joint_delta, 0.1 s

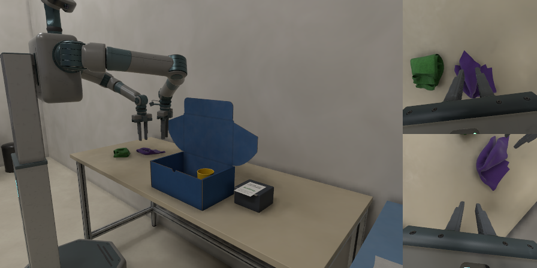R joints 86 21 -115 94 86 -59 -50, 590 -58 143, -1 9 -100, 82 57 5, 31. L joints 73 35 -105 101 71 -69 -17, 556 170 89, 0 -1 -100, 100 3 0, 30. Torso joints 878. Base. Camera -223 -1454 528, 60 76 -23, 78 -62 0

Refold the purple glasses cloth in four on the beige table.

R494483501485498500409500 L484512511499489499588500 B500500500
